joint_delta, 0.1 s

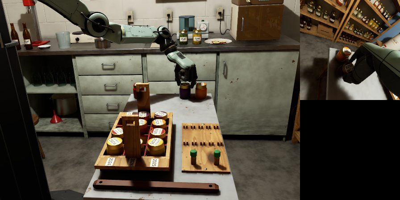R joints -57 43 39 -37 -72 80, 550 521 74, 0 0 -100, 97 -25 0, 32, tips 20 21 148, 20 91 150, 8 52 89, -13 49 79. Torso joints 749. Base. Camera 952 -715 531, -40 83 -38, 91 42 -5

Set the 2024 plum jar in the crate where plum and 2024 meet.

R501501494499505503496t500503500i500496500m500500500r500500500 B500500500
